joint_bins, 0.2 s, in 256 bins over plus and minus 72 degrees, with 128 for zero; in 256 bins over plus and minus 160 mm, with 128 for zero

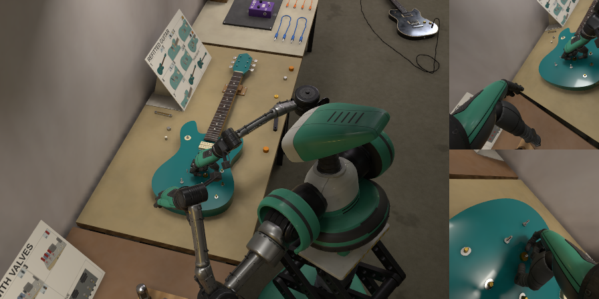R joints 109 11 -95 92 68 -57 44, 521 154 42, 1 -1 -100, 71 71 0, 17, tips 17 24 107, 17 69 108, 6 44 70, -10 41 61, -22 40 55. L joints 0 70 73 127 92 -113 20, 337 416 259, 0 0 -100, -100 0 0, 96, tips 15 12 123, 21 -106 124, 4 -106 125, -13 -107 122, -28 -104 102. Torso joints 142. Base. Camera -354 846 1400, 50 -46 -74, -70 -72 -3

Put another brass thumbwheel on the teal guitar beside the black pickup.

129 128 129 128 129 127 127 45 128 128 128 128 128 128 128 127 129 127 129 129 128 128 129 128 128 128 128 128 128 128 255 128 128 128 128 128 128 128 128 128 128 128 128 128 128 128 128 128 128 128
